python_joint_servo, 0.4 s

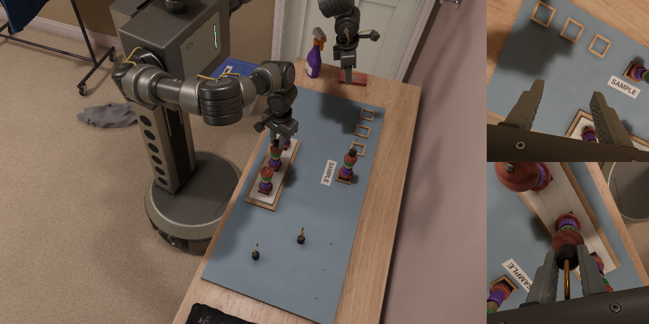R joints 113 12 -110 108 -70 17 102, 479 -89 182, 0 0 -100, -99 13 0, 23. L joints 129 18 -121 95 -72 23 6, 581 204 298, 19 9 -98, 42 -91 0, 55. Torso joints 748. Camera 825 -878 1236, -31 51 -81, 86 52 0
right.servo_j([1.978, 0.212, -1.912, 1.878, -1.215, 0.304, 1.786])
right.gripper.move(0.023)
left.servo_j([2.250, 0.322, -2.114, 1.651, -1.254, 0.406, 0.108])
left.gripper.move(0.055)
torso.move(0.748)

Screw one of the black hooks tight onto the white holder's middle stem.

right.servo_j([1.960, 0.220, -1.887, 1.874, -1.244, 0.297, 2.686])
right.gripper.move(0.013)
